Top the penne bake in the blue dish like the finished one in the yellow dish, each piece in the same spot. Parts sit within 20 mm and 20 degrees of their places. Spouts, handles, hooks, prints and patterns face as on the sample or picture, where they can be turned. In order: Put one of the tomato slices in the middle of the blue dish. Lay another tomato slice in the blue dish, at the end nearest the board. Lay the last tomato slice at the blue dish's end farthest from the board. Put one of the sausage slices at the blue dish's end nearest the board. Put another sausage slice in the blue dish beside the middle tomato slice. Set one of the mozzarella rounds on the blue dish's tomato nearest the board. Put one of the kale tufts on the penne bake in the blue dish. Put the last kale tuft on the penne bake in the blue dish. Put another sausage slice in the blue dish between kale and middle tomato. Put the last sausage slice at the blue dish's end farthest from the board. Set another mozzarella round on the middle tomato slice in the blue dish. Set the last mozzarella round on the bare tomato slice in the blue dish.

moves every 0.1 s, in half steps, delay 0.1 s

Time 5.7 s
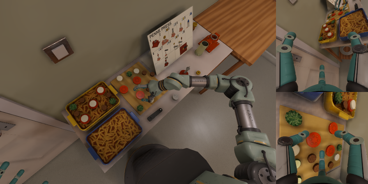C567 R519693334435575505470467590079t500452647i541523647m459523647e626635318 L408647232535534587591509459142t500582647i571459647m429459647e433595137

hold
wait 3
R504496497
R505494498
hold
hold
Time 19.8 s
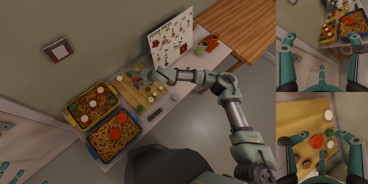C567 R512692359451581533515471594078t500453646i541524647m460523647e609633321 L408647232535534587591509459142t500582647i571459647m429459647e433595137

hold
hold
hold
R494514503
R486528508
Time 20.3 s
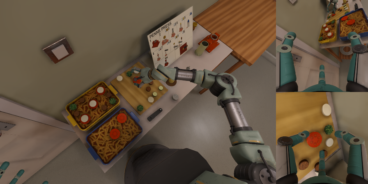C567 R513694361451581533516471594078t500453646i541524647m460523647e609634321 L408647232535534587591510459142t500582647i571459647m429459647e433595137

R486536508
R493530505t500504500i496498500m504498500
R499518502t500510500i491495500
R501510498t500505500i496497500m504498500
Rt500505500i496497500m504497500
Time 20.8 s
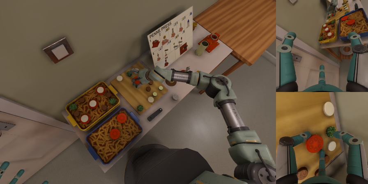C567 R511700362451581533516471594067t500460647i535520647m463522647e605638320 L408647232535534587591509459142t500582647i571459647m429459647e433595137

R503500499t500503500i497498500m504497500
Rm500499500
Ri497499499m502498499
R503492499
R503480499t500503499i498499499m504497499
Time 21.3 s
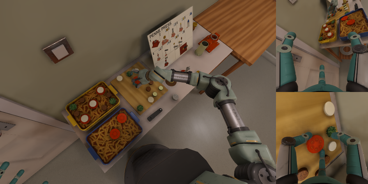C567 R511700362452581533516471594062t500461647i531518646m465521646e605638320 L408647232535534587591509459142t500582647i571459647m429459647e433595137

R503460499
R503446499
R503454499
hold
R503490499500502500500
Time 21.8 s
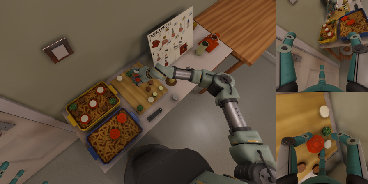C567 R511692362451581533516471594060t500462646i531518646m466521646e606634321 L408647232535534587591509459142t500582647i571459647m429459647e433595137

R503496499
hold
hold
R496488482500494500500
R489478462500488500500
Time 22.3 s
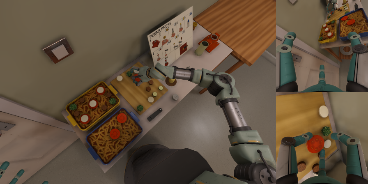C567 R511692362452581533516471594060t500462646i531518646m466521646e606633321 L408647232535534587591509459142t500582647i571459647m429459647e433595137

R480472429500480500500
R473476405501472498500
R467482387501464498500
R463486381501460498500
R463490381498456499500
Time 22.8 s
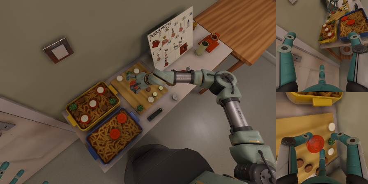C567 R503687340446581522492470595059t500462646i531518646m466521646e605631322 L408647232535534587591509459142t500582647i571459647m429459647e433595137

R462492383498456499500
R464492388498454499500
R465492391500454500500
R467492395500454500500
R466492396500454500500e459506495
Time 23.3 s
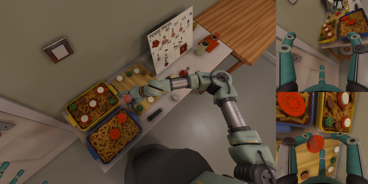C567 R494686315442582502461470587059t500462646i531518646m466521646e599630321 L408647232535534587591509459142t500582647i571459647m429459647e433595137

R468492397500454500500
R468492397499454497500
R468492397499454497500m501497500
R468492397501454498500
R466492396500456500500
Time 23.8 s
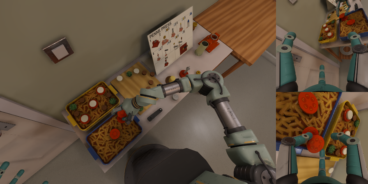C567 R487685295446583484435471571060t500462646i531518646m465520646e588629320 L408647232535534587591509459142t500582647i571459647m429459647e433595137

R466492394500456500500
R464492388498456499500
R463494385498454499500
R462494380498456499500
R460496379500458500500
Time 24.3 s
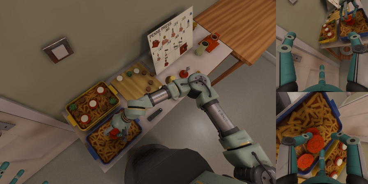C567 R479684270455583467415472545060t500462646i531518646m465520646e571629315 L408647232535534587591509459142t500582647i571459647m429459647e433594137

R463502385500464500500
R468508397500470500500m503499500
R477518423500478500500
R485526448500486500500
R495530472
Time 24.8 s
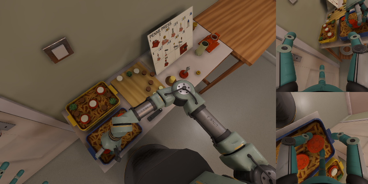C567 R472687250463583458408472526059t500462646i531518646m466521647e556631307 L408647232535534587591509459142t500582647i571459647m429459647e433594137

R500528488
R502520497
R503512499
R503504499t500501500m500499500
Rt500499500i501500500m499500500
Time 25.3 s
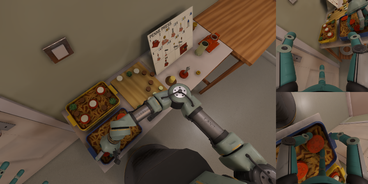C567 R471692249463583458407472525059t500462646i531518646m466521647e555634306 L408647232535534587591509459142t500582647i571459647m429459647e433594137

Rt500498500i502501500m498501500
Rt500496500i504502500m497502500
Rt500495500i504503500m496502500
Rt500494500i506503500m495502500
Rt500495500i505503501m497501500
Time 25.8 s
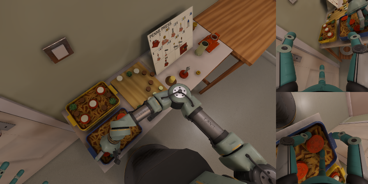C567 R471692249463583458407472525069t500457646i535520646m463523647e555634306 L408647232535534587591509459142t500582647i571459647m429459647e433594137

R503494499t500495501m497500500
R503484499
R505470503
R518458521500508500500t500501500m501500500
R533454544500516500500t500504500i496498500m504498500
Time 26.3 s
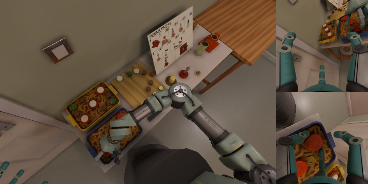C567 R472688250463583458408472526076t500453647i538522647m460523646e556631307 L408647232535534587591509459142t500582647i571459647m429459647e433594137

R551466572501526498500t500512500i490494500m510494500
R563480592501534498500t500512500m510494500
R570494601501540498500t500503499i497498499m504498499
R570502601501542498500t500503499i496498499m504498499e597504540
R566506594499544497500t500502500i499499500m501499500e596510533
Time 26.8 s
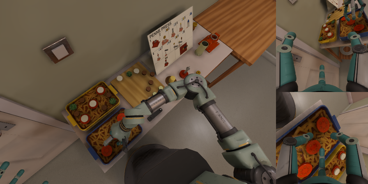C567 R486685271454584471418473551055t500464646i530517646m470518646e574627316 L408647232535534587591510459142t500582647i571459647m429459647e433594137

R563506592499544497500t500505500i497498500m503498500
R560504589501544498500
R560506586501544498500t500501500i500500501m501500500
R557506582501544498500i501501500
R557506582501544498500
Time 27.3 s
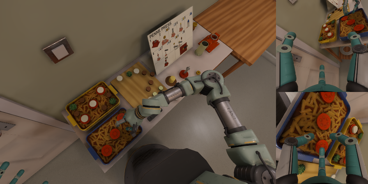C567 R498686290448584487439474575050t500467647i529516647m472517646e593629321 L408647232535534587591509459142t500582647i571459647m429459647e433594137

R555506581501544498500
R557506582499544497500
R557504582499544497500
R556504584501544498500
R556506584502544497500
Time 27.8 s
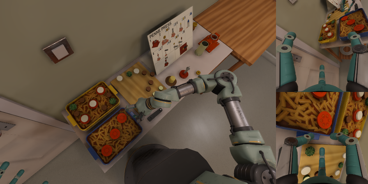C567 R510688309448585504467475591050t500467647i529517646m472517646e608629322 L408647232535534587591509459142t500582647i571459647m429459647e433594137

R557506587502544497500
R561506591501544498500
R564506595501544498500
R566508599501544498500
R568512600501542498500
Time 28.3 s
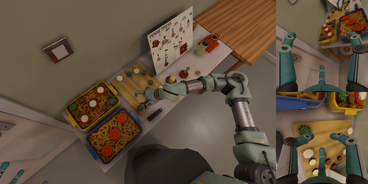C567 R522690328453586520495475597050t500467647i529517646m472517646e620629321 L408647232535534587591509459142t500582647i571459647m429459647e433595137

R561514591501536498500
R553516578501528498500
R538516555501518498500
R525516537
R514510519500504500500
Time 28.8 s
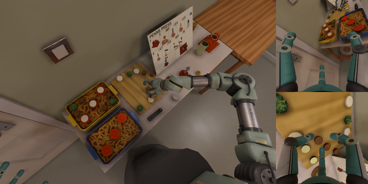C567 R533694344459587529513475596050t500467647i529517646m472517646e626630319 L408647232535534587591509459142t500582647i571459647m429459647e433595137

hold
hold
hold
R495514504
R489530508
R488536509
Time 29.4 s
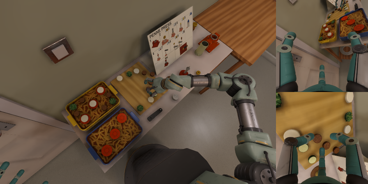C567 R532697345459587529514475596050t500467647i529517646m472517646e625632319 L408647232535534587591509459142t500582647i571459647m429459647e433595137

R493530505t500504500i497498500m503498500
R499518502t500510500i491494500m509495500
R503510499t500502500i497498500m502498500
Rt500502500i499499500m501499500
Rt500501500i499500500m500499500
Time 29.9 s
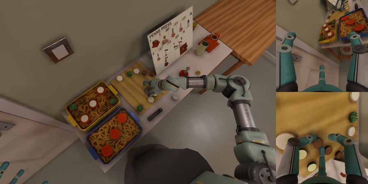C567 R531701346459587529514475596040t500473646i524514646m476514646e624635319 L408647232535534587591509459142t500582647i571459647m429459647e433595137

Rt500503499i497498499m503498499
R502498501
R502492501
R501480498t500501500
R501460498
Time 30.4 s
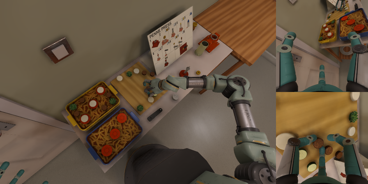C567 R531701346459587529514475596036t500475646i522512646m477514646e624634319 L408647232535534587591509459142t500582647i571459647m429459647e433595137

R503446499m502498500
R503456499
R503474499
hold
hold
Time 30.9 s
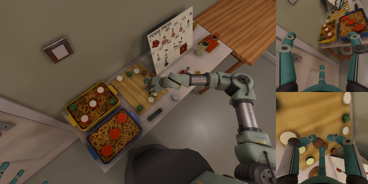C567 R531693346459587529514475596035t500474646i522512645m477514646e624630320 L408647232535534587591509459142t500582647i571459647m429459647e433595137

hold
R494486483500494500500
R486476464500486500500
R473470437500472500500
R465474419501464498500
R461480410501456498500
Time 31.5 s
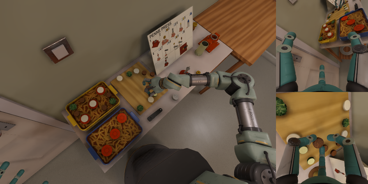C567 R528690340456587524504475597035t500474646i522512645m477514646e623628320 L408647232535534587591509459142t500582647i571459647m429459647e433595137

R460484411498454499500
R463488415498452499500
R464490418498454499500
R465490419500454500500t500502500i499500500m501497499
R464490420500454500500
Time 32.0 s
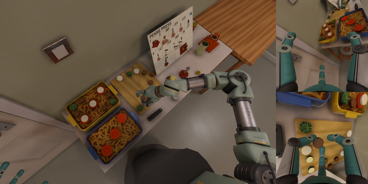C567 R518687321452587508471475592035t500474646i522512645m477514646e616627321 L408647232535534587591509459142t500582647i571459647m429459647e433595137

R464490420500452500500
R463490419498452499500
R461492414498452499500
R460496411499454497500
R460500411501458498500
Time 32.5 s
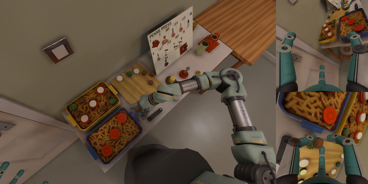C567 R509686300453588489438476574035t500475647i521512645m477513646e605625322 L408647232535534587591509459142t500582647i571459647m429459647e433595137

R463506415500462500500
R470514431500472500500
R480524450498480499500
R490528474
R498530487
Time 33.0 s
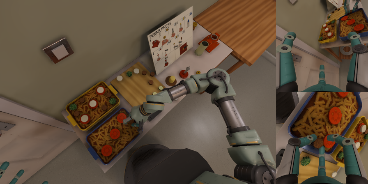C567 R502689287457588480424476560035t500475647i521512645m477513646e593627321 L408647232535534587591509459142t500582647i571459647m429459647e433594137

R502522497
R503514499m501498499
Rt500501500m500499500
Rt500499500i501500500m499500500
R503496499t500497500i502501500m498501500
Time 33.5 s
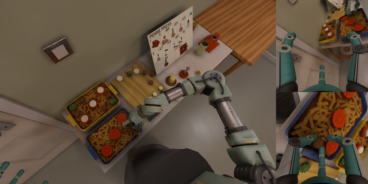C567 R502693286457588480423477560035t500475647i521512645m476513646e593630321 L408647232535534587591509459142t500582647i571459647m429459647e433594137

Rt500496500i504502500m497502500
Rt500496500i503502500
Rm499501500
hold
R503496499
R503484499
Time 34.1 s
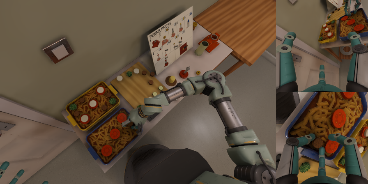C567 R502693286457588480423477560043t500470647i524514646m474515646e593630321 L408647232535534587591509459142t500582647i571459647m429459647e433594137

R503468502t500499500
R514456524501508503500i501501501
R529456551501516507500t500497500i504502501m498501500
R546468581501528510500
R557484598500536512500
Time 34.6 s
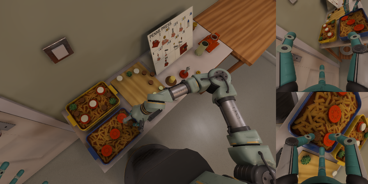C567 R505686294453587484429474566048t500467647i527515646m472516646e601626322 L408647232535534587591509459142t500582647i571459647m429459647e433594137

R561498608501540514500i502501500m499501500
R560504605501542514500
R556506600501544514500
R552508596501544514500
R553510594501544514500
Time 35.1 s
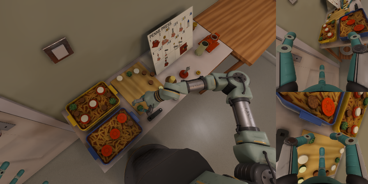C567 R518687316442582501456468584050t500467647i529516646m472517646e622629320 L408647232535534587591509459142t500582647i571459647m429459647e433595137

R553510594501544514500
R554508597501544514500
R554508599501544514500
R557510603501544514500
R558512606501542514500
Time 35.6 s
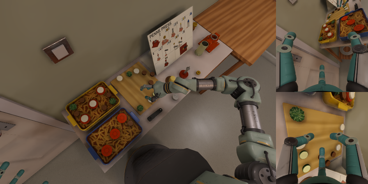C567 R530689341437574523492464593050t500467647i529516646m471517646e635634316 L408647232535534587591509459142t500582647i571459647m429459647e433595137

R554516599500536512500
R547516584501528510500
R535518561501518507500
R523516540500510504500
R512512520
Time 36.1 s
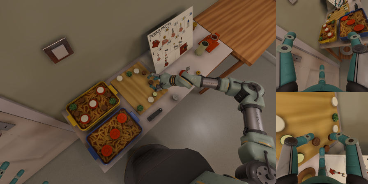C567 R538693356438571533510465593050t500467647i529516646m471517646e640638313 L408647232535534587591509459142t500582647i571459647m429459647e433595137

R507504508500502500500
hold
hold
hold
R495516502
R487532507
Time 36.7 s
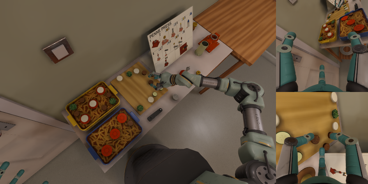C567 R539694357438571534511465593050t500467647i529516646m471517646e640638313 L408647232535534587591509459142t500582647i571459647m429459647e433595137

R485538506
R491530504t500504500i497498500m503498500
R497518501t500508500i493496500m506496500
R500510500t500502499i497499499m503498499
R503504499t500503500i498499500m502499500
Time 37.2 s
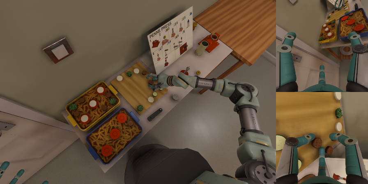C567 R536701358438571534511465593040t500473646i524514646m475514646e637642313 L408647232535534587591509459142t500582647i571459647m429459647e433595137

Rt500505500i496498500m504498500
Rt500503501i497498501m503498501
Ri496498500m501499500
R502492501t500501499i499499499m502498499
R502482501t500502499i499499499m503498498
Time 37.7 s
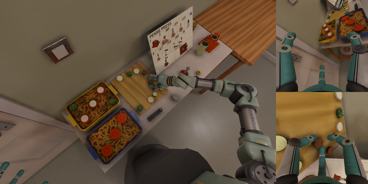C567 R536701358438571534511465593035t500475647i521512647m477514647e637642313 L408647232535534587591509459142t500582647i571459647m429459647e433595137

R503460499t500503499i498499499m504497499
R503446499
R502454497
R501474498
hold
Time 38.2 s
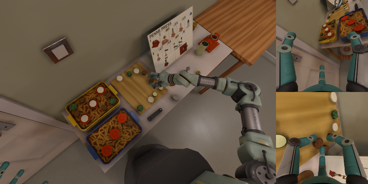C567 R536693358438571534511465593033t500475646i519511645m478514647e638638314 L408647232535534587591509459142t500582647i571459647m429459647e433595137

hold
hold
R492486486502498501500
R476476468502496501500m502496498
R454472442500490500500
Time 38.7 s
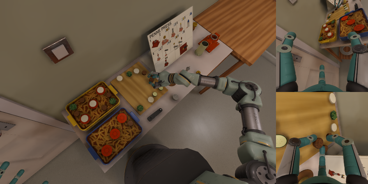C567 R535691356438571534510464593033t500475646i519511645m478514647e637638314 L408647232535534587591509459142t500582647i571459647m429459647e433595137

R437476424500486500500
R425482408500482500500
R419486402500480500500
R417488399500478500500
R416490400500476500500
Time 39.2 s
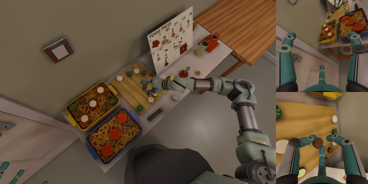C567 R520688340434571527499464593033t500475647i519511645m478513646e627639317 L408647232535534587591509459142t500582647i571459647m429459647e433595137

R418492401500476500500
R418492401499474502500e418502511
R419490400499474502500
R419490400499474502500
R419490400500474500500
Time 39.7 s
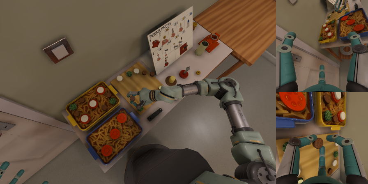C567 R501687318430571514482464592033t500475647i519511645m478513646e610640320 L408647232535534587591509459142t500582647i571459647m429459647e433595137

R416490400500474500500
R416492400500474500500
R419492400500476500500
R419492400500478500500
R419494402499478502500
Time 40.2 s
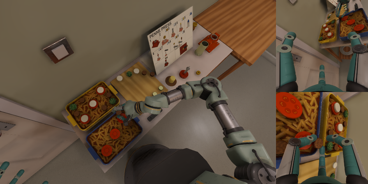C567 R482685296429571500465464587033t500475647i519511645m478513646e589640318 L408647232535534587591509459142t500582647i571459647m429459647e433595137

R424500407499482502500
R433508419499484502500
R450518438502490501500t500503499m501497500
R468526459502494501500
R486528476
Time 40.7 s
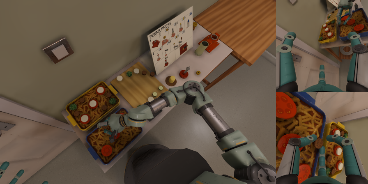C567 R466688278430571492455464582033t500476646i519511645m477513647e572643312 L408647232535534587591509459142t500582647i571459647m429459647e433594137

R497528489
R502522497
R503514499m502498499
Rt500501500m501499500
R503498499t500499500i501500500m499500500
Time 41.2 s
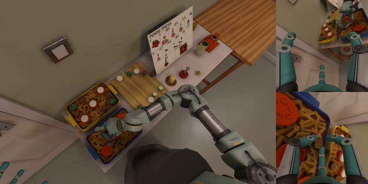C567 R465693277429570492455464582033t500476646i519511645m476514647e571646311 L408647232535534587591510459142t500582647i571459647m429459647e433594137

Rt500498500i502501500m498501500
Rt500496500i504502500m496502500
Rt500496500i504503500m496502500
Ri503502500
Rt500497500
